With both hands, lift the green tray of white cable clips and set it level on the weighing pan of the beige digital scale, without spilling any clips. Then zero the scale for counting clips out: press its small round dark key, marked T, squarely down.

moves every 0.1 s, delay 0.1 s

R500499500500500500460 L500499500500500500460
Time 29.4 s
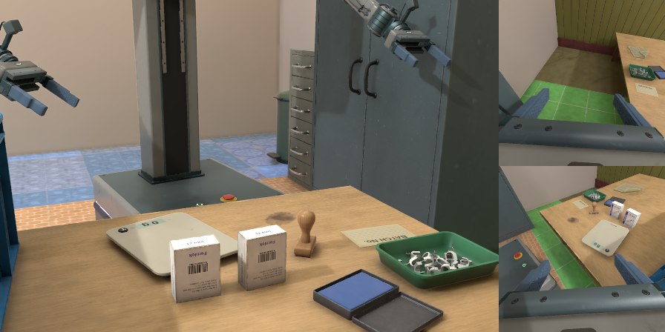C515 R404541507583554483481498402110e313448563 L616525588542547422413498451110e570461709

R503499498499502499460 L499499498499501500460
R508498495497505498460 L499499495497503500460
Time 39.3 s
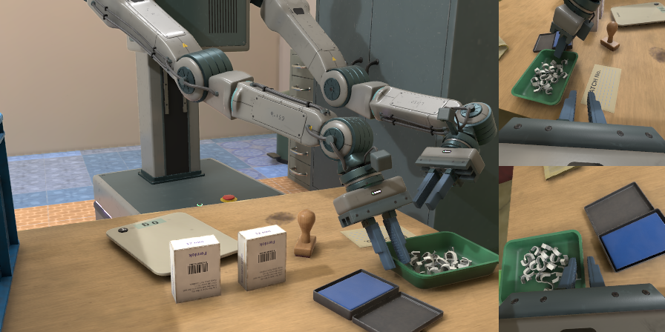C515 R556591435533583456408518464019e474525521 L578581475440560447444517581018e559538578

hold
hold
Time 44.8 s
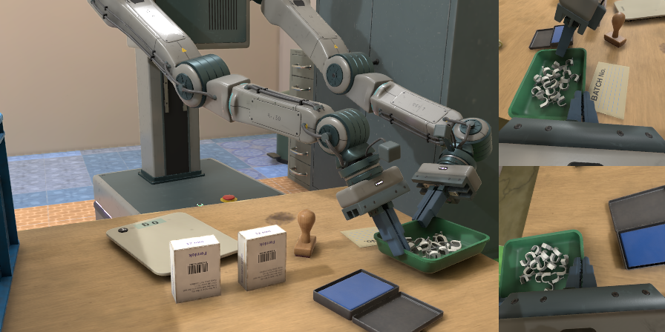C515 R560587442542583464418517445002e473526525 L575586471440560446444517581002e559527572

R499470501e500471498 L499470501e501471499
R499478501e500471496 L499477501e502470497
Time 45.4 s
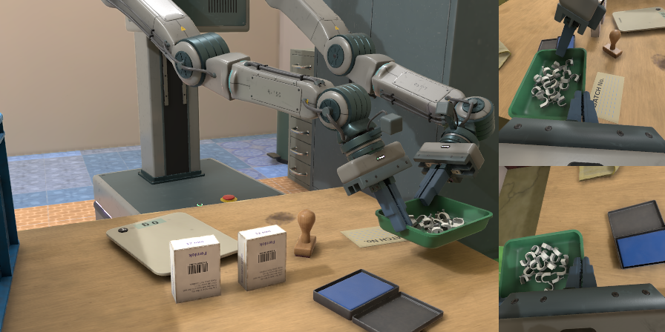C515 R560579442542583464418517445002e473518525 L575578471440560447445517581002e559518572

hold
R496495502500501500500 L496494501499501500500
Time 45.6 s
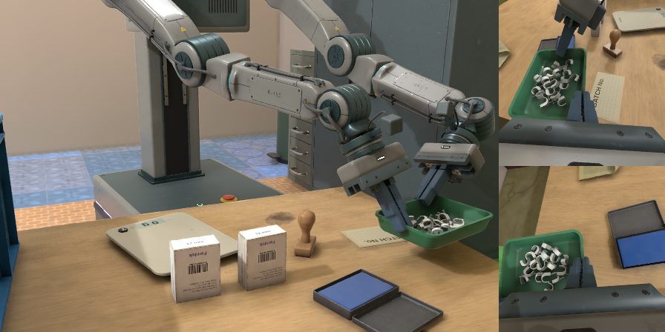C515 R560579442542583464418517445002e473518525 L575578471440560447445517581002e559518572

R491493503500502500500 L493493501499503500500
R482489504500505500500 L487489502499506500500
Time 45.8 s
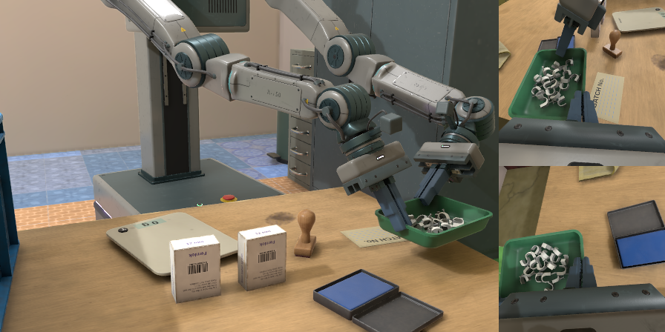C515 R559578442541583463418517445002e472519526 L575577471440559447445517582002e559518572

R472486506500508499500 L480485502499509500500
R460482509500511499500 L470481502500511500500
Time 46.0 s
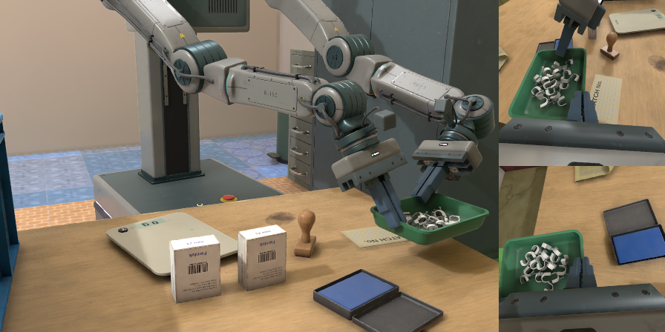C515 R555576443540583462416517449002e470524529 L572575471437559449449518584002e558519572

R450479510500513500500 L462479502500513500500
R443479511500514500500 L455478502500514501500
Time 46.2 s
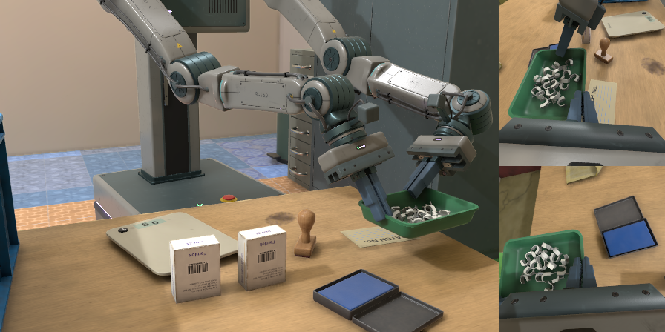C515 R547573444538583459412518455002e467532535 L567572471434560454455518588002e555521572

R439480512500514500500 L451479502500514501500
R437483512500513500500 L448482502500514501500
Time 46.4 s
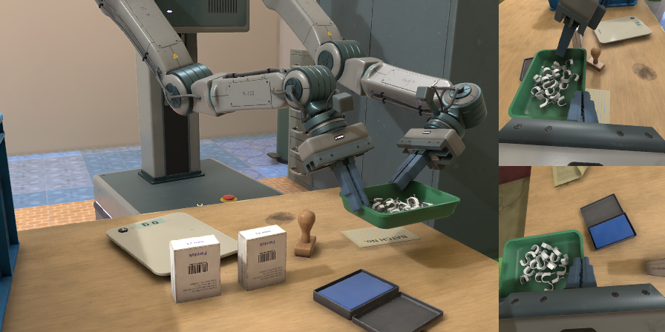C515 R538570446534583456409518462002e463538541 L559569472431560460462518591002e551523571

R436485512500513500500 L446484502499513501500
R436487512500512500500 L445487502499512501500
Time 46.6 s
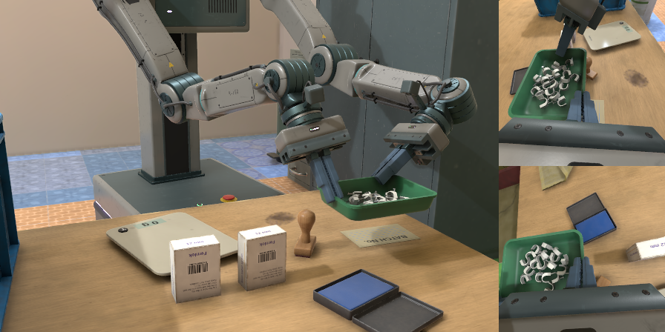C515 R527567448531583453406518469002e459543545 L551566472428560465469518594002e547525570

R435490512500512500500 L444490503499512501500
R436493513500512500500 L444492503500512501500
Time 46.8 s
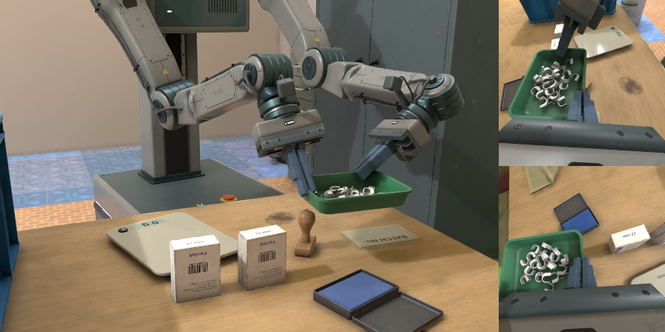C515 R517566450528583451405518476002e454547549 L541565472425559470476518595002e542527570

R435496513500512500500 L443495503500512500500
R436499514500512500500 L443498503500512500500
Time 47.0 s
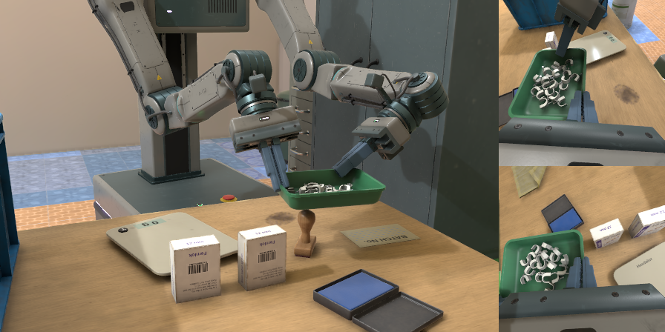C515 R506565452524583450403518483002e448551552 L532564473424560475482518597002e536528569

R436502514500512500500 L443501504500512501500
R436506515500512500500 L443505504500512501500
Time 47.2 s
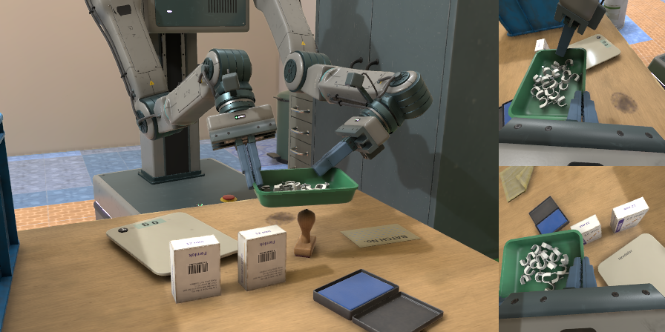C515 R495565455521583448402518489002e441554555 L523564473422560481489518598002e530529568

R437509515500512501500 L444508504500512501500
R438513515500512501500 L444512504500512501500
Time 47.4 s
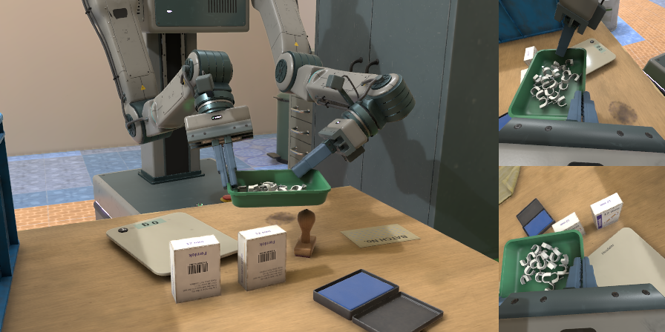C515 R485567457517583447402518496002e434558558 L514566474421560486496518598002e525529566

R440518516500511501500 L446517504500512501500
R447526515500511500500 L452525505500511501500
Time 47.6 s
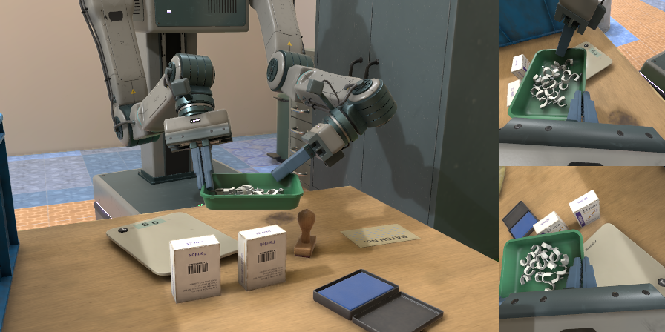C515 R474569460513583446402517503002e426560561 L504568474420560492503517598002e520528565

R456532514500509500500 L460531505500510501500
R468534512500507500500 L471532505500507501500
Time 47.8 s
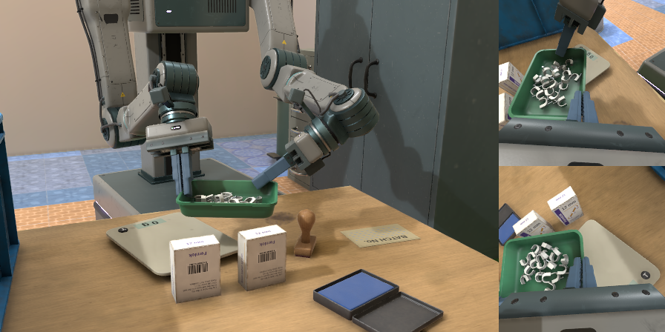C515 R466574463510583445402518509002e418562565 L497574475420560497509517598002e518527563

R479531509500505500500 L480530505499505501500
R487525506 L488524504499503500500
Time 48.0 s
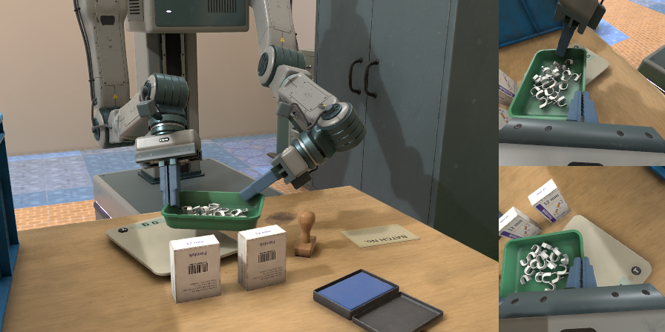C515 R461581464508583445402517513002e413562568 L493580476420560500512518598002e517525562

R493519504 L493518503
R496514502 L496513502
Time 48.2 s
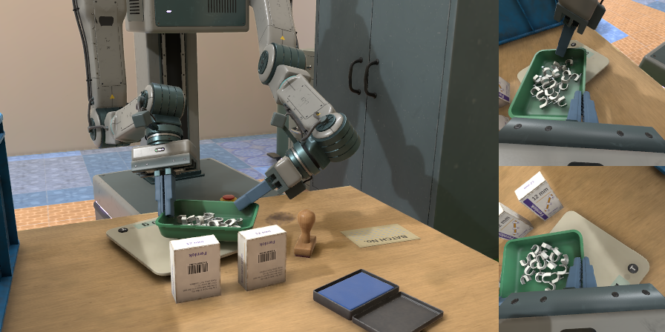C515 R460584465507583445402517513002e411563569 L492583476420560500513518598002e517524561

R499510502 L498509502500501501513
R500505501
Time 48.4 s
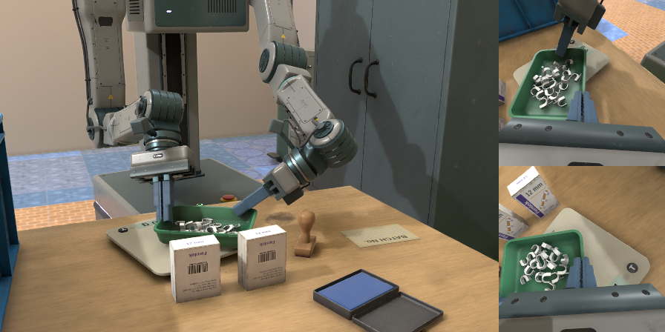C515 R460586465507583445402517513002e410563570 L491585476420560500513518598002e518523560

hold
hold
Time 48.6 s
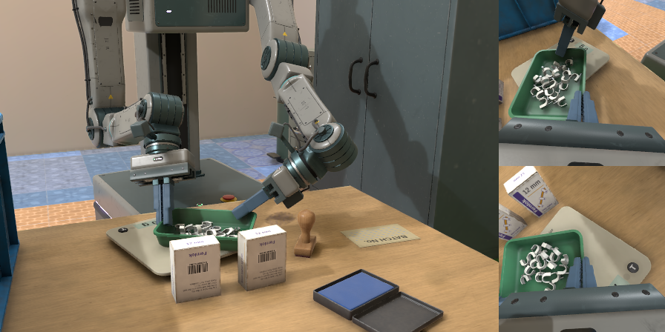C515 R460587465507583445402517513002e410563570 L491586476419559501514518598010e519522559

L500498501500500500500
hold
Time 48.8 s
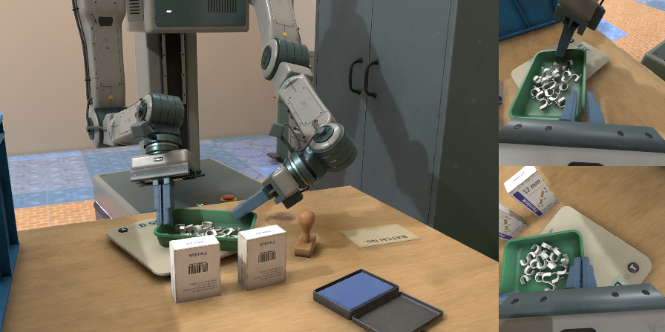C515 R460587465507583445402517513002e410563570 L491586476419559501514518597015e519521559

L501497501
L503494501
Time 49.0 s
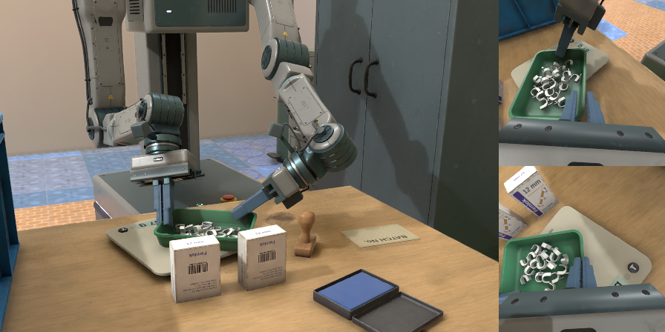C515 R460587465507583445402517513002e410563570 L491586476419559501514517598015e519521559

R500498501500501500500 L505489502
R498498502500504500500 L509482504
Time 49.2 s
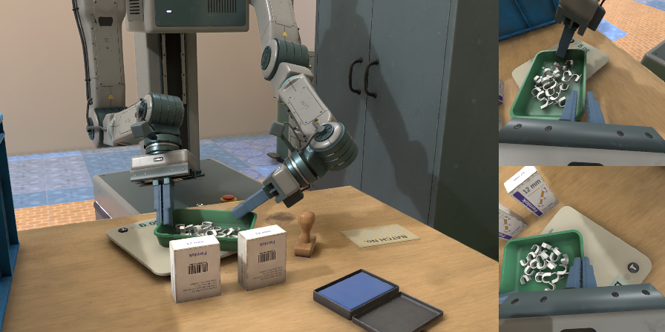C515 R460587465507583445402517513002e410563570 L492585476420559501514517598015e519522560

R497498504500507500500 L514475507
R494498506500513500500 L522468515
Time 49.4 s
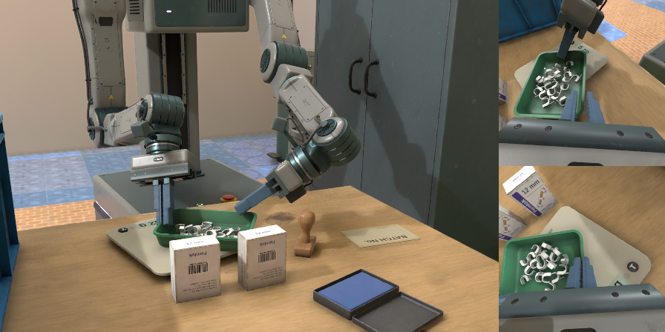C515 R460587466506583445403517516002e411563571 L494581477420559500514518598015e518525562

R492498508499518500500 L528465524
R492498510499521500500 L530467530
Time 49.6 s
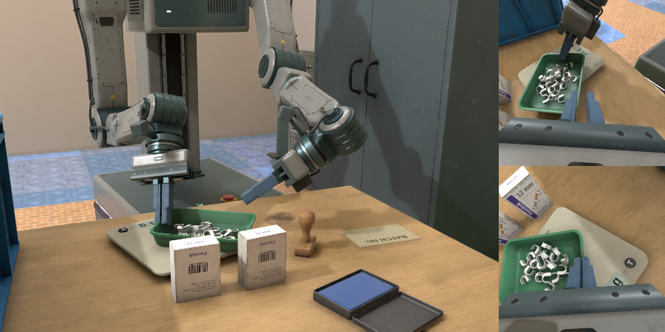C515 R458587467501583445405517525002e413563572 L498576480420559500513518598015e517530566

R492498510499522500500 L528473531
R493498510500522500500 L521480526
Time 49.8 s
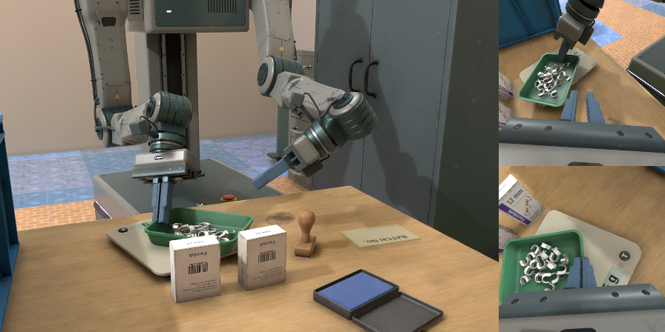C515 R457587468494583445409517537002e416563574 L503571485420560500513518598015e517534570

R493498509500523500500 L514487519
R494498509500523500500 L508493511
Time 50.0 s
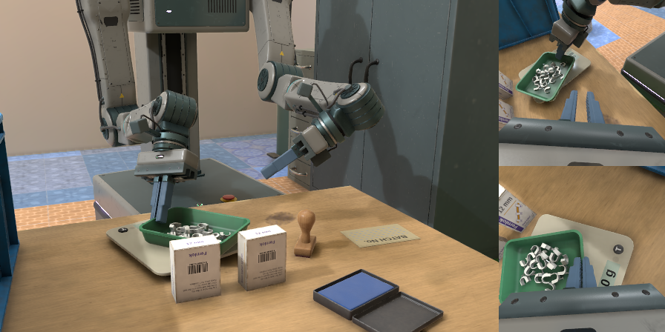C515 R456587470486583446414517548002e419563575 L506568489420559500513518598015e517537573

R495498509500523500500
R496498508500523500500
